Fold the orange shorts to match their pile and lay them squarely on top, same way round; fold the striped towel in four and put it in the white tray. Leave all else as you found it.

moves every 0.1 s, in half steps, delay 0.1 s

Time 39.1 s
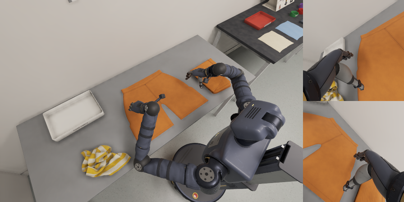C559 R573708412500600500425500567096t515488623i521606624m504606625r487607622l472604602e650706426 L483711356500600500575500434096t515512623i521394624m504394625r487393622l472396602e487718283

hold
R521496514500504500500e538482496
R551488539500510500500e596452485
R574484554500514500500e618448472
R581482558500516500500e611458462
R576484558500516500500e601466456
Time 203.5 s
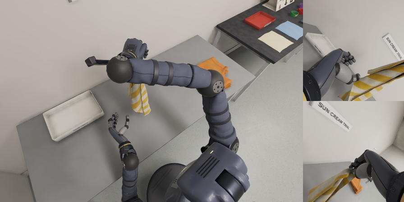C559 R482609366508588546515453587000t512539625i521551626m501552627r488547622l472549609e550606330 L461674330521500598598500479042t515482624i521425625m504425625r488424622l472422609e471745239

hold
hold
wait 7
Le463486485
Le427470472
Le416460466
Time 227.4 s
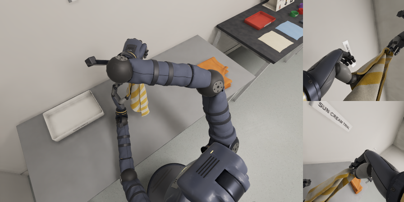C559 R482609366508588546515453587000t512539625i521551626m501552627r488547622l472549609e550606330 L464666371560441554579553471042t515482624i521425625m504425625r488424622l472422609e469729265

hold
L502502499t500495500i500504500m500505500r500505500l500505500
L504504498
L504504496i500504500m500505500r500506500l501505500e492502493
L504502496t500496500i500504500m500505500r500506500l501505500e487500493
L504504496i500504500m500505500r500506500l500505500e490500494
L505504497t500497500i500504500m500505500r500506500l500505500e496500496
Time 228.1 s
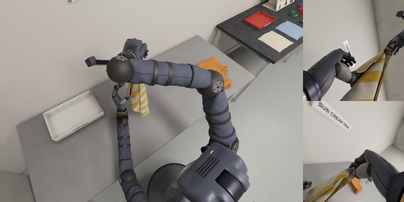C559 R482609366508588546515453587000t512539625i521551626m501552627r488547622l472549609e550606330 L465667370560441554579554471028t515475624i521431625m504433625r488433622l473431609e467729264

L505504497t500496500i500504500m500505500r500506500l500505500e496500496
L505504497i500504500m500505500r500506500l500505500e493500495
L504504498t500496500i500504500m500505500r500506500l500505500e493500495
L504504498t500496500i500504500m500505500r500506500l500505500e496500496
L504504496t500496500i500505500m500505500r500506500l500505500e496500496
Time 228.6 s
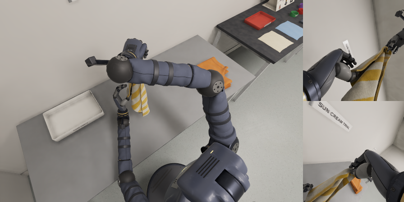C559 R482609366508588546515453587000t512539625i521551626m501552627r488547622l472549609e550606330 L466668370560441554579553471016t515470624i521438625m504441625r488442622l472439609e466729263

L506504495t500496500i500505500m500505500r500506500l500505500e495500494
L505504497t499496500i500505500m500505500r500506499l500505500e493500495
L504502498t499496500i500505500m500505500r500506499l500505500e494500496
L502502499t500495500i500505500m500505500r500505500l500505500
Lt500495500i500505500m500506500l500505500
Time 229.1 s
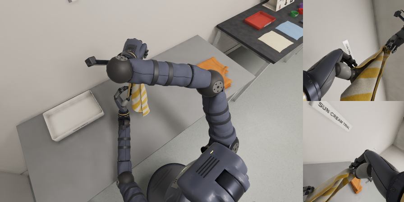C559 R482609366508588546515453587000t512539625i521551626m501552627r488547622l472549609e550606330 L467669369560441554579553471002t515464625i521446626m504449626r488452622l472447609e464729262

Lt500495500i500506500l500505500
Lt500493500i500506499m500504499
Lt500496499
Lt502480493i499511496m501508496
Lt504466484i497518492m501511494
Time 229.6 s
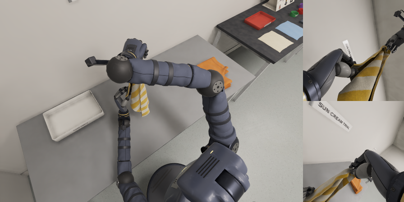C559 R482609366508588546515453587000t512539625i521551626m501552627r488547622l472549609e550606330 L467669369560441554579553471000t515464626i522449626m504450627r488453622l472452609e464729262

Lt506457477i497523489m502514492
hold
hold
Li497524488
hold
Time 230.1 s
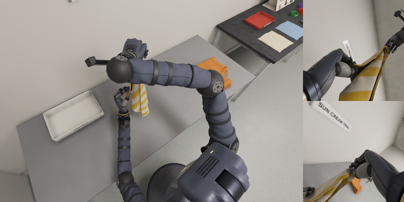C559 R482609366508588546515453587000t512539625i521551626m501552627r488547622l472549609e550606330 L467669369560441554579553471000t515460625i521448626m502452626r488453622l472452609e464729262

hold
hold
hold
hold
hold
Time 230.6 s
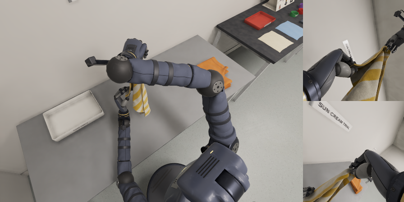C559 R482609366508588546515453587000t512539625i521551626m501552627r488547622l472549609e550606330 L467669369560441554579553471000t515460625i521448626m502452626r488453622l472452609e464729262

hold
hold
hold
hold
hold
hold
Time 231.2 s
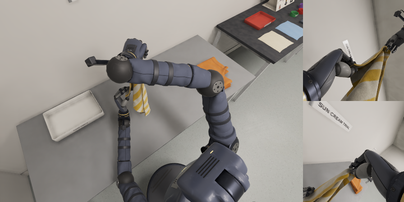C559 R482609366508588546515453587000t512539625i521551626m501552627r488547622l472549609e550606330 L467669369560441554579553471000t515460625i521448626m502452626r488453622l472452609e464729262

hold
hold
hold
hold
hold
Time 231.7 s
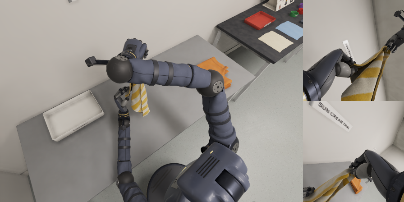C559 R482609366508588546515453587000t512539625i521551626m501552627r488547622l472549609e550606330 L467669369560441554579553471000t515460625i521448626m502452626r488453622l472452609e464729262

hold
hold
hold
hold
hold
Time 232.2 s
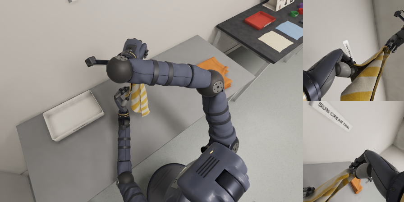C559 R482609366508588546515453587000t512539625i521551626m501552627r488547622l472549609e550606330 L467669369560441554579553471000t515460625i521448626m502452626r488453622l472452609e464729262

hold
hold
hold
hold
hold
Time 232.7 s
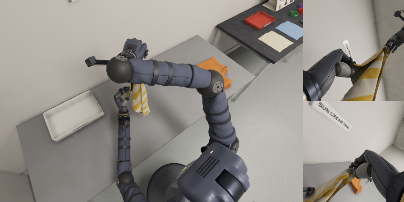C559 R482609366508588546515453587000t512539625i521551626m501552627r488547622l472549609e550606330 L467669369560441554579553471000t515460625i521448626m502452626r488453622l472452609e464729262

hold
hold
hold
hold
hold
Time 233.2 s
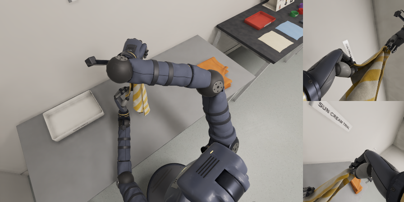C559 R482609366508588546515453587000t512539625i521551626m501552627r488547622l472549609e550606330 L467669369560441554579553471000t515460625i521448626m502452626r488453622l472452609e464729262

hold
hold
hold
hold
hold
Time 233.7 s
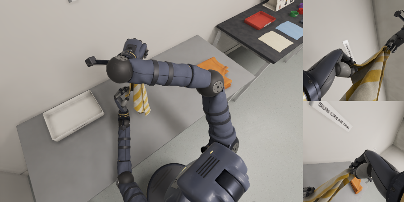C559 R482609366508588546515453587000t512539625i521551626m501552627r488547622l472549609e550606330 L467669369560441554579553471000t515460625i521448626m502452626r488453622l472452609e464729262

hold
hold
hold
hold
hold
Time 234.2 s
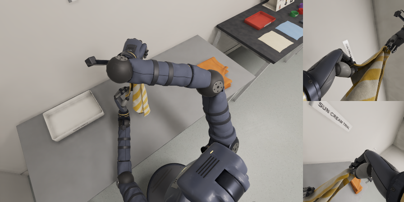C559 R482609366508588546515453587000t512539625i521551626m501552627r488547622l472549609e550606330 L467669369560441554579553471000t515460625i521448626m502452626r488453622l472452609e464729262

hold
hold
hold
hold
hold
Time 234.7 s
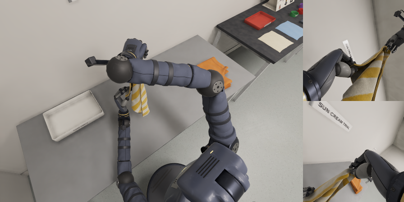C559 R482609366508588546515453587000t512539625i521551626m501552627r488547622l472549609e550606330 L467669369560441554579553471000t515460625i521448626m502452626r488453622l472452609e464729262

hold
hold
hold
hold
hold
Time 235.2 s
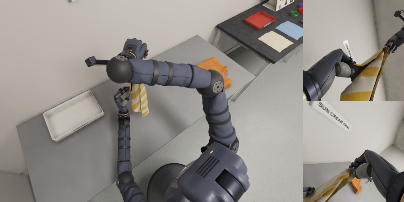C559 R482609366508588546515453587000t512539625i521551626m501552627r488547622l472549609e550606330 L467669369560441554579553471000t515460625i521448626m502452626r488453622l472452609e464729262

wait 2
R504498498501496502500 L500496491496498502500
R506496499499492503500 L498490483493496504500
R510496497499490503500 L498488479492496506500
R511496499499490503500 L498488479490494507500
R511496499499488503500 L497488477490494507500
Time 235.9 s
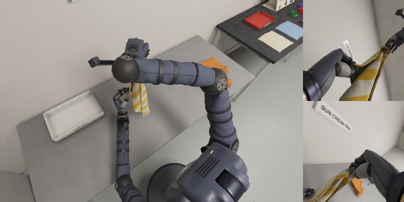C559 R484608366503588546510453588000t512539625i521551626m501552627r488547622l472549609e554605333 L467668365560447560578555470000t515460625i521448626m502452626r488453622l472452609e462732257

R509496500497486504500e532494511 L496486475488494508500
R511498499497486504500 L497484472488494508500
R512498496500486504500 L497484472488494508500
R513496498500486504500 L497482472488494508500
R511498499497484504500 L496480470487492509500
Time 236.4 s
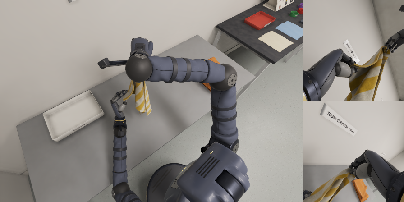C559 R486607365494589546500454589000t513539625i521551626m501552627r488547622l472549609e563604337 L466664358560459568576557468000t515460625i521448626m502452626r488453622l472452609e458734249

R511500499497482504500 L496482470485492510500
R512498496498482505500 L497480468485492510500
R513498495498482505500 L499478467487492509500
R513498495498482505500 L499478467485492510500
R513500498498482505500 L497478468485492510500
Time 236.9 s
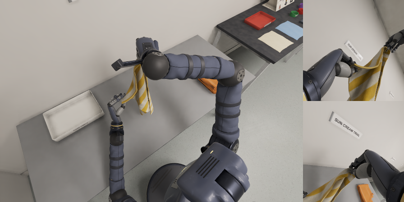C559 R489607365482589542485456588000t513539625i521551626m501551627r488547622l472549609e573606343 L465658349557477579573559465000t516460625i521448626m502452626r488453622l472452609e455735242

R513502498498482505500 L497476468485492510500
R512502496497480504500 L499476467483492511500
R512502496497480504500 L501476466483490511500
R512504496498480505500e537514520 L501474466483490511500
R511504495498478505500 L499476467481492512500
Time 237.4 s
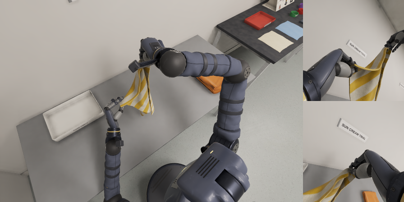C559 R492608364470589536470456585000t513539625i522552626m501551627r488547622l472549609e582610349 L464653340551495586570560462000t516459625i521448626m502452626r488453622l472452609e449731238

R511506495498478505500 L501476466482492513500
R511508495498480505500 L502476468484490513500
R511508495498480505500 L500476469483490511500
R509508495498478505500 L502476468481490512500
R509508495498478505500 L502476468481490512500
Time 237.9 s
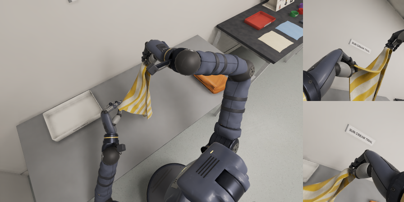C559 R494610362461587528457455579000t513539625i522552626m501551626r488547622l472549609e590617355 L464648332543513589567561458000t516459625i521448626m502452626r488453622l472452609e439721234

R511510495496478506500 L502476468481492512500
R511510495496478506500 L503478470481492512500
R508512494498480505500 L504478469481490512500
R508512494498480505500 L503478471483490511500
R508514494498478505500 L503478471483492511500e471434492
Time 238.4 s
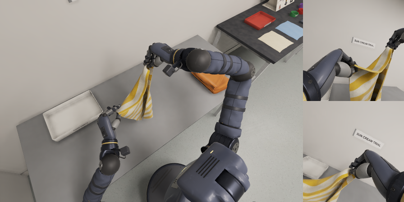C559 R496613360451585518445454570000t513540625i522552626m501551626r488547622l472549609e598625361 L464642324533533589565561454000t516459624i521448626m502452626r488453622l472452609e430706233

R508514494498478505500 L503480471481492512500
R508514494498480505500e528528511 L503480471481490512500
R507514492498480505500 L504480473483492511500
R507514492498480505500 L505480475483492511500
R505516493497480504500 L505482475483492511500
